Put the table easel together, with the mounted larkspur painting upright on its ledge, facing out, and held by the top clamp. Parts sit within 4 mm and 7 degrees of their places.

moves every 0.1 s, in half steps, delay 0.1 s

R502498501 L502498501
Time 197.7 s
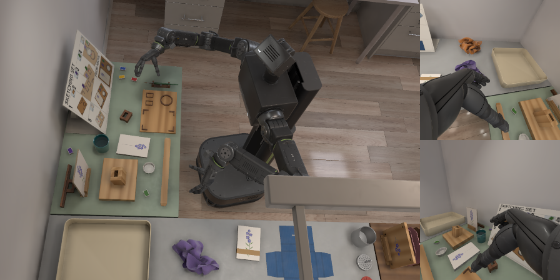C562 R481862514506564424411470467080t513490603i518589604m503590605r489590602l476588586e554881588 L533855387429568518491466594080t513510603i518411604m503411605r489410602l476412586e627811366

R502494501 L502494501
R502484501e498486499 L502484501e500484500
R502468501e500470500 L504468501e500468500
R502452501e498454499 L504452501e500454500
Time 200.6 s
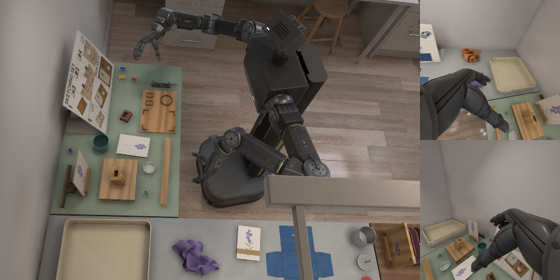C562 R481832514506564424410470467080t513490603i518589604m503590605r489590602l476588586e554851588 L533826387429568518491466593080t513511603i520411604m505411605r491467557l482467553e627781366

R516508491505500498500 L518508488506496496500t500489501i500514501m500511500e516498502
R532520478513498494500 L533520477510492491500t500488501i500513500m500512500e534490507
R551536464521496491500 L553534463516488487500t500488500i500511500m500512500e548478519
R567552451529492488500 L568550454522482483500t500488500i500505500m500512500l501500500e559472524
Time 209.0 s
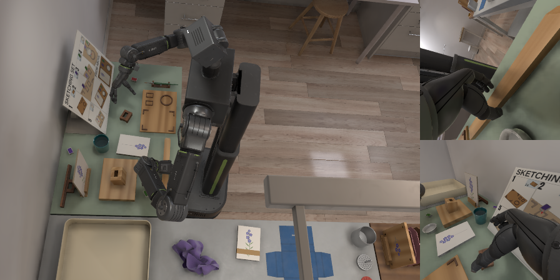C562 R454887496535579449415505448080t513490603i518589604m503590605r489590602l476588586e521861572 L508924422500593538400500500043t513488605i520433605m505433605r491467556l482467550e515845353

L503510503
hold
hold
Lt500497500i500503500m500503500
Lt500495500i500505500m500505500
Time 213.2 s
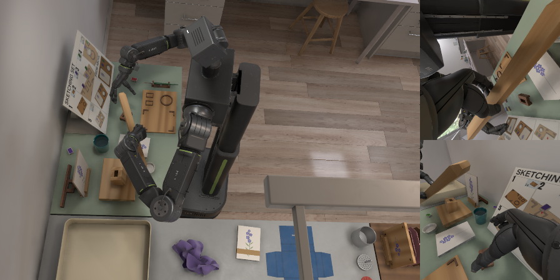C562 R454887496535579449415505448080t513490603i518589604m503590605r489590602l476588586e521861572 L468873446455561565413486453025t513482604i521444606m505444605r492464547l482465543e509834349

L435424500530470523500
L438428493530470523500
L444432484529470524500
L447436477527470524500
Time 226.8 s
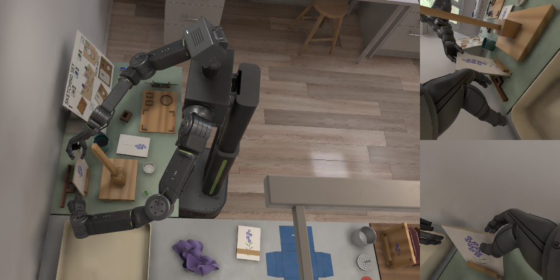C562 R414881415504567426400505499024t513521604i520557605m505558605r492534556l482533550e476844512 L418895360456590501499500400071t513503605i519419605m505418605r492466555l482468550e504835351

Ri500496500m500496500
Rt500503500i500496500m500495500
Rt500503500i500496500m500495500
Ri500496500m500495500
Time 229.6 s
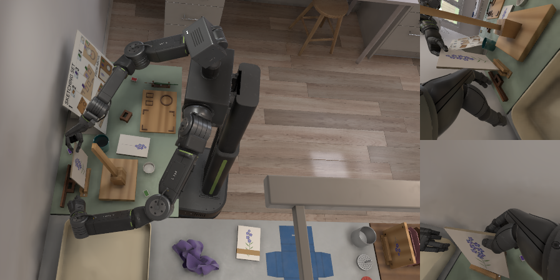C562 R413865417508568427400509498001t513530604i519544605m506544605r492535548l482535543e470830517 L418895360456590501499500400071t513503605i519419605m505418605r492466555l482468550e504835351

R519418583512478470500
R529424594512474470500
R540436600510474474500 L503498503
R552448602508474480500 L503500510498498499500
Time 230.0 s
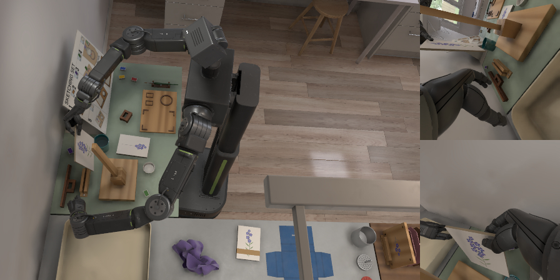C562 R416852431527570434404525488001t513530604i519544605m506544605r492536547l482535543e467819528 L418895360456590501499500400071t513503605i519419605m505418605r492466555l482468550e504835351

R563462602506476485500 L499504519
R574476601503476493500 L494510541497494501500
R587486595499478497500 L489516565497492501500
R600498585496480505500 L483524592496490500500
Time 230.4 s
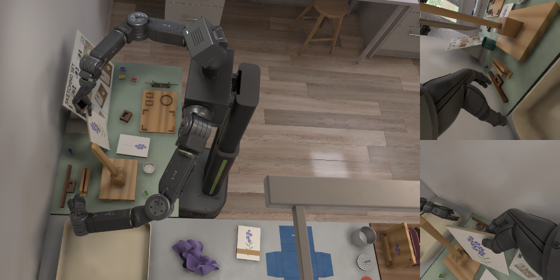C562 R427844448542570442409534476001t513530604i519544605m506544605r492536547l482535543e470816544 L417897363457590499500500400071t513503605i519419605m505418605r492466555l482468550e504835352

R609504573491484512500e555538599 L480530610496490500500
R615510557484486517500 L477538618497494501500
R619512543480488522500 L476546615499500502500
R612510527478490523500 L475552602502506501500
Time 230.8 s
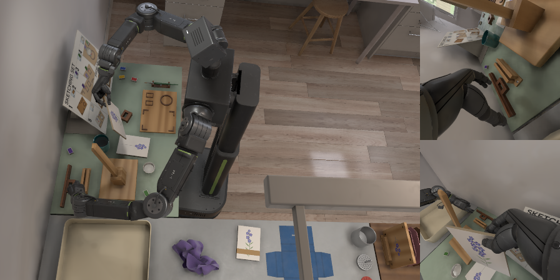C562 R445845461543570443410527466001t513530604i519544605m506544605r492536547l482535543e479821563 L413902381457590494506497400071t513503605i519419605m505418605r492466555l482468550e502839354

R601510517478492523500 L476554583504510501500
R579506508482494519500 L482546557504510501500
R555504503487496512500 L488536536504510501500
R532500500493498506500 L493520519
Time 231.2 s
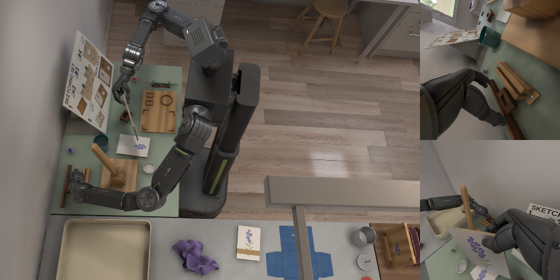C562 R462847465535568436409509460001t513530604i519544605m506544605r492536547l482535543e490827574 L409912396456590498501499400071t513503605i519419605m505418605r492466555l482468550e495847363

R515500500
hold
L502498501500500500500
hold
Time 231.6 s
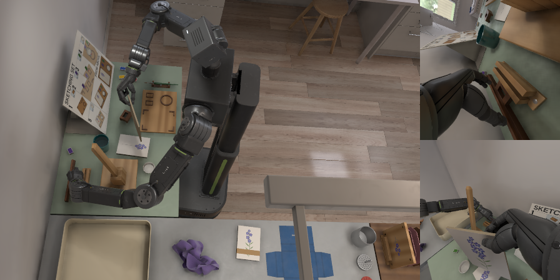C562 R465847465534567434409505459001t513530604i519544605m506544605r492536547l482535543e492829575 L407915398456590500499500400071t513503605i519419605m505418605r492466555l482468550e493849366

hold
Rt501514495i499494498 L504496510500500494500
L505496519500500485500
L505500530500498478500
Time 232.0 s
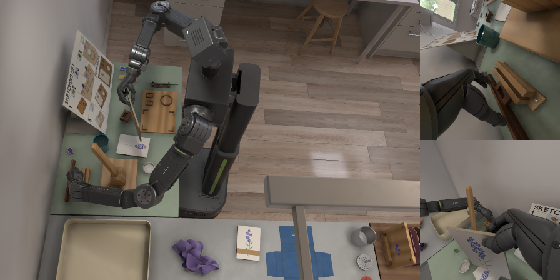C562 R465847465534567434409506459001t513530604i519545605m506544605r492536547l482535543e492829575 L407914399457590500499500400071t513503605i519419605m505418605r492466555l482468550e492849366

L503508536500498474500
L500524528500498478500
L497538518
L494544509500500494500
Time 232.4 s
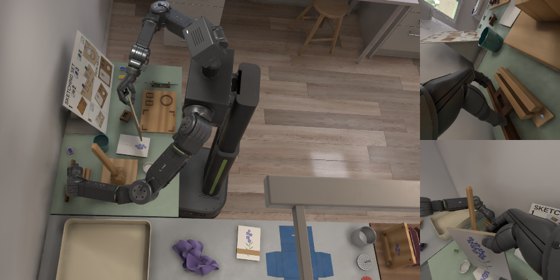C562 R465847465534567434409505459001t513530604i519545605m506544605r492536547l482535543e492829575 L408916404470595500500500400071t513503605i519419605m505418605r492466555l482468550e487849371

L494542504
L495532502
L497522501
L500512500
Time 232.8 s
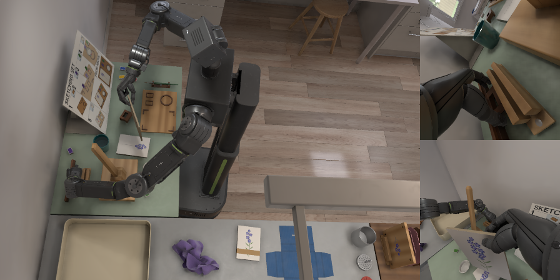C562 R465847465534567434409506459001t513530604i519545605m506544605r492536547l482535543e492829575 L407924405473596501500501400071t513503605i519419605m505418605r492466555l482468550e483852378

hold
hold
hold
hold
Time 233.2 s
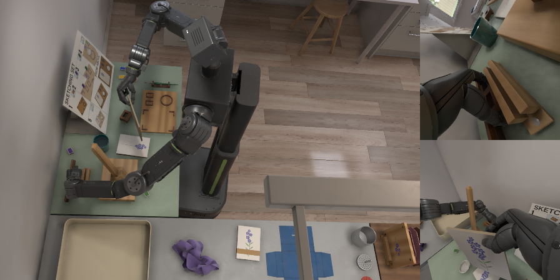C562 R465847465534567434409505459001t513530604i519545605m506544605r492536547l482535543e492829575 L406926405473596501500500400071t513503605i519419605m505418605r492466555l482468550e483852380

hold
hold
hold
L502498501
hold
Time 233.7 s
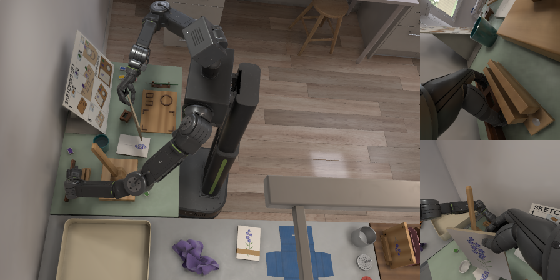C562 R465847465534567434409505459001t513530604i519545605m506544605r492536547l482535543e492829575 L406926405473596500500500400071t513503605i519419605m505418605r492466555l482468550e483852380

hold
L502496501t500498500i500503500m500503500
Lt500495500i500505500m500505500
Li501505500
Lt500496500i501505500m500505500
Lt500496500i500505500m500505500
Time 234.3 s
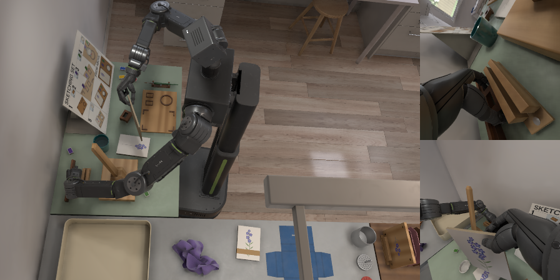C562 R465847465534567434409505459001t513530604i519545605m506544605r492536547l482535543e492829575 L406926405473596500500500400063t513499605i520424605m505423605r492466555l482468550e482852380

Lt500496500i500505500m500505500
Lt500501500i500501500m500505500
Lt500497500i500502500m500501500
Lt500489500i499505500m500503499r500500499l500499499
Lt501481499i499508500m500506499r500500497l501500498
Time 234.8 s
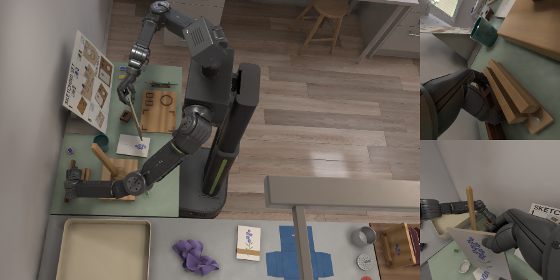C562 R465847465534567434409505459001t513530604i519545605m506544605r492536547l482535543e492829575 L406926405473596500500500400057t513498605i520427605m505427605r492466555l482468550e482852380

Lt501480499i499509500m500508499l501500498
Lt501480499i499511500m500510499l501500498
Lr500500498l500500498
Lr500500498l500500498
Lr500500498l500500498
hold
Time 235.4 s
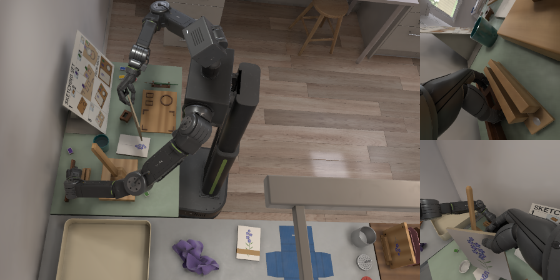C562 R465847465534567434409505459001t513530604i519545605m506544605r492536547l482535543e492829575 L406926405473596500500500400055t513495605i520428606m505428605r492466551l482467546e482852380

Rt500514495m499495498 Li500511499r500500498l500499498
L502490501
L504478501
L502458501t500480498r499499499l500499499
L503444499501498503500
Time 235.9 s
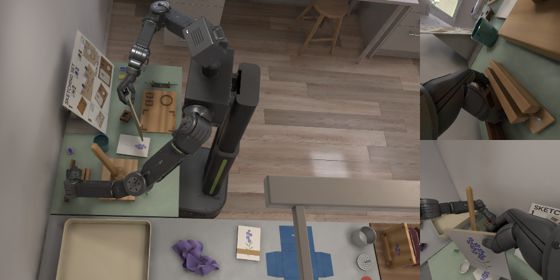C562 R465847465534567434409506459001t512531604i519545605m505544605r492536547l482535543e492829575 L406924405473596500500500400055t513496605i520428605m505428605r492466549l482466544e483852379

L503434497505496504500
L502430494510494506500
L501436492520490510500t502480498r500499499l500499499
L500444489527484513500
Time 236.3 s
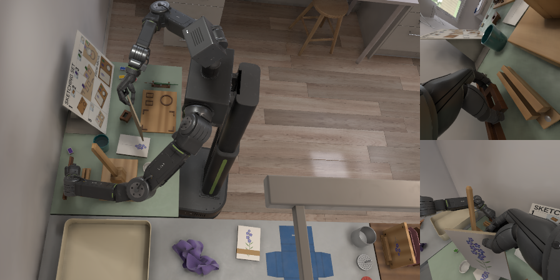C562 R465847465534567434409505459001t512531604i519545605m505544605r492536547l482535543e492829575 L406914404471596502502503400055t512496605i520428605m505428605r491465548l482465544e486849371

L501452486532480517500
L505456483533478520500
L509460482533478520500
L513462479533476520500
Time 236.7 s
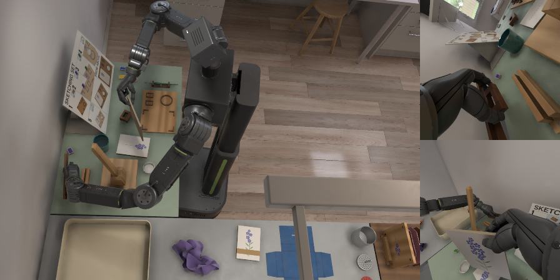C562 R465847465534567434409506459001t512531604i519545605m505544605r492536547l482535543e492829575 L406905402461591515511520403054t513496604i520428605m505428605r491465547l482464543e493848365

L515466478532474521500
L520468478530472521500
L526472478529470520500
L533474477526468521500
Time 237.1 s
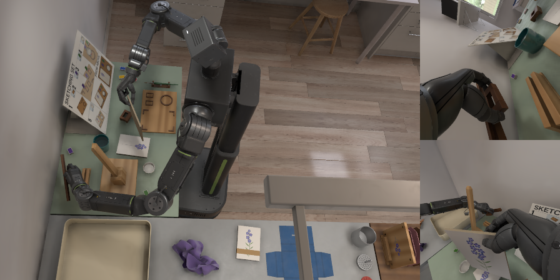C562 R465847465534567434409506459001t512531604i519545605m505544605r492536547l482535543e492829575 L407898399448582524522541411054t513496604i520428605m505428605r491464547l482464543e504851361

L540476475524466520500
L546480475520464519500
L555486475517462516500
L564490474514460514500
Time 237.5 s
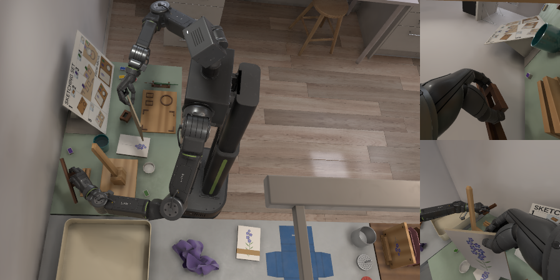C562 R465847465534567434409506459001t512531604i519545605m505544605r492536547l482535543e492829575 L413893395434571524533556424054t513496604i520428605m505428605r491464547l482464543e519855358

L573496473510458513500
L579502474505456509500
L584508473501454503500
L589512475499454497500
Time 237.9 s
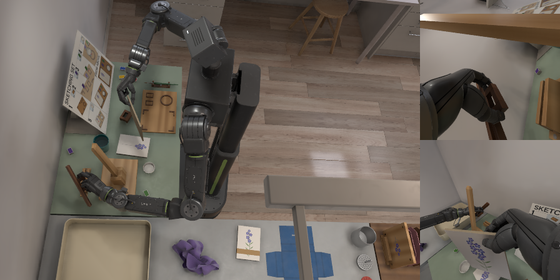C562 R465847465534567434409506459001t512531604i519545605m505544605r492536547l482535543e492829575 L425892390424565511546564438054t513496604i520428605m505428605r491464547l482464543e539860362

L591516476497454492500
L592520479496456490500
L594522481493458484500
L592526485495460481500
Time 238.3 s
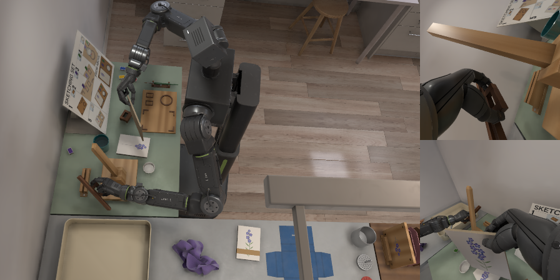C562 R465847465534567434409506459001t512531604i519545605m505544605r492536547l482535543e492829575 L440895385427567490563561453054t513496604i520428605m505428605r491464547l482464543e557860368

L591528487496462477500e564464508
L589530488498462473500e551462501
L586530489498464471500e541460495
L583530492499466470500
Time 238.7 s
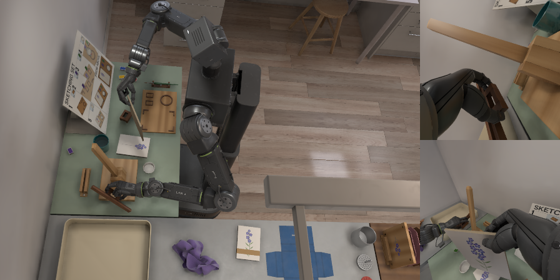C562 R465847465534567434409505459001t512531604i519545605m505544605r492536547l482535543e492829575 L456900381441576472580551468054t513496604i520428605m505428605r491464547l482464543e570854370

L580532493502466468500
L579532495505468465500
L578532494508470464500
L575532495510470465500
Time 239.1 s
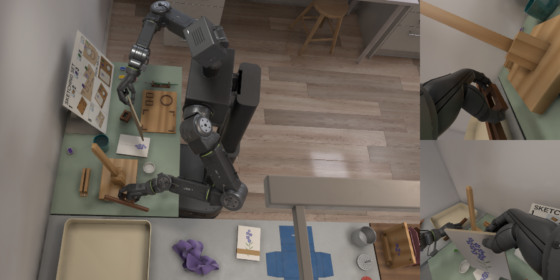C562 R465847465534567434409506459001t512531604i519545605m505544605r492536547l482535543e492829575 L470905380462585464593535487054t513496604i520428605m505428605r491464547l482464543e575849370

L572532497511472466500e509480493
L570534498515472467500e506482491
L565536498514474469500
L557538497513478473500
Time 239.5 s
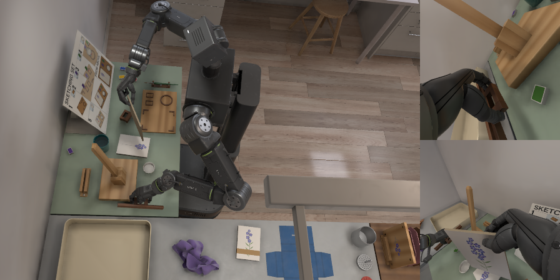C562 R465847465534567434409505459001t512531604i519545605m505544605r492536547l482535543e492829575 L484911379487593466599516505054t513496604i520428605m505428605r491464547l482464543e577845368

L541538499510484480500
L528538500508490486500
L514532501
L508522501
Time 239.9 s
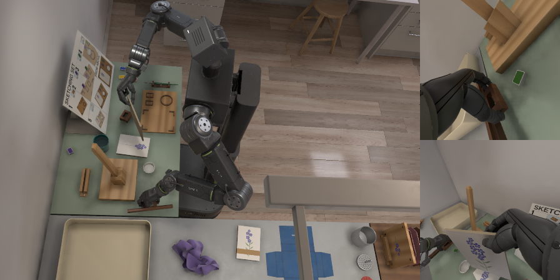C562 R465847465534567434409505459001t512531604i519545605m505544605r492536547l482535543e492829575 L492918379503596472599502517054t513496604i520428605m505428605r491464547l482464543e578845369

L504512500
hold
hold
hold
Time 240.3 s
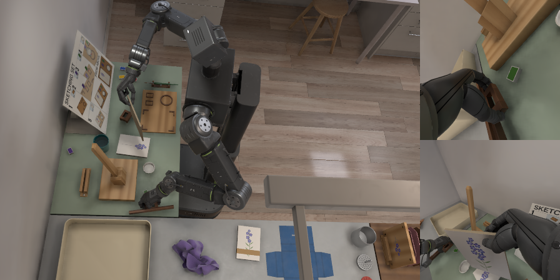C562 R465847465534567434409505459001t512531604i519545605m505544605r492536547l482535543e492829575 L493921379504596473599500517054t513496604i520428605m505428605r491464547l482464543e577846370

L501502503
L501508503
L501516503498500499500
L499520502496500500500
L501518503
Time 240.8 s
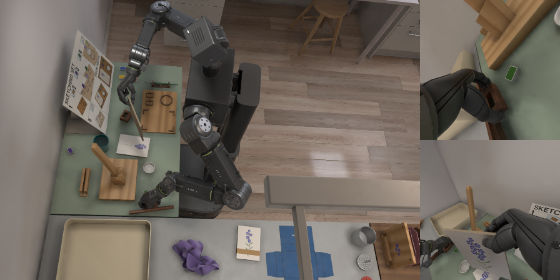C562 R465847465534567434409506459001t512531604i519545605m505544605r492536547l482535543e492829575 L493923379505596472599500517054t513496604i520428605m505428605r491464547l482464543e577847370

L501514503
hold
hold
hold
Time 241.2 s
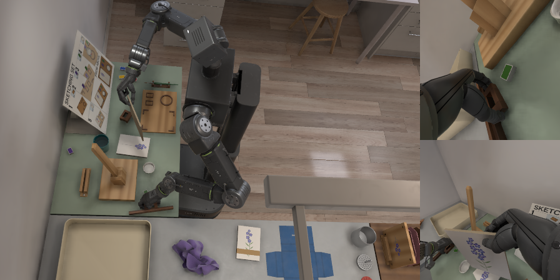C562 R465847465534567434409505459001t512531604i519545605m505544605r492536547l482535543e492829575 L492926379504596471599501517054t513496604i520428605m505428605r491464547l482464543e577850372

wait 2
Lt500490500i499505500m500504499
Lt500501500i500501500m500501500
Li500499500m500499500
Lt500501500i500498500m500498500
Lt500501500i500498500m500497500
Lt500502500i500497500m500497500
Lt500506500i500492500m500492500r500500502l500502502
Rt502513495m500493497 Lt500504500r500501503l500501502
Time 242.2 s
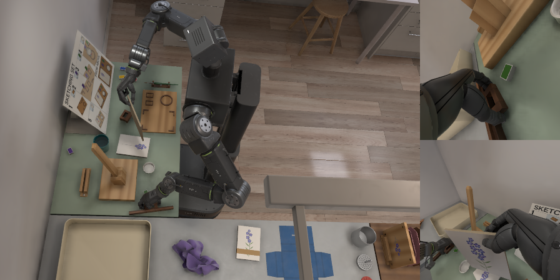C562 R465847465534567434409505459001t512531604i519545605m505544605r492536547l482535543e492829575 L493926379504596471599501517062t513500604i520425605m505424605r491465547l482465543e577850372

Lr500502504l501502505
Lm500499500r500501505l501501503
Ll500500502
Lr500500503l500500501
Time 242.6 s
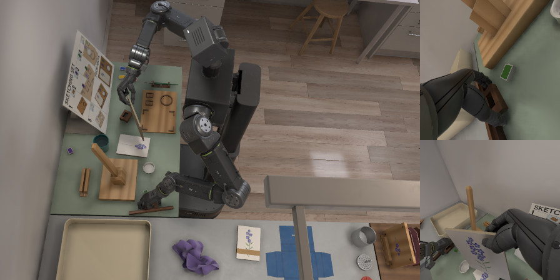C562 R465847465534567434409505459001t513530604i519545605m506544605r492536547l482535543e492829575 L493926379504596471599501517072t513503604i520418605m505418605r492466552l482467547e577850372

Ll500500501
Lr500500502l500500501
Ll500500501
Ll500500501
L501496503t500497500i500501500m500501500l501501502
L500488504t500491501i499504501m500504500r500500499l501500500
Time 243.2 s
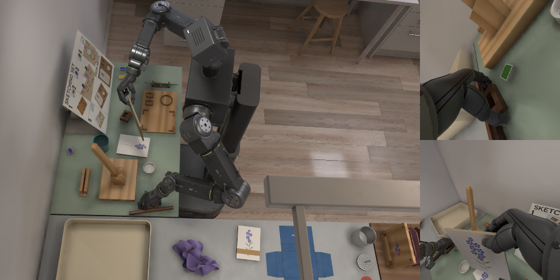C562 R465847465534567434409505459001t513530604i519545605m506544605r492536547l482535543e492829575 L493926379504596471599501517072t513503604i520418605m505418605r492466556l482467549e577850372

L499474508501500498500t500497500i500501500m500501500r500500499l500500501e495490485
L497460514501502496500t500501500i500501500m500501500r500501500e491484475
L490452520505508493500r500500501l500500501
L482448523507514488500
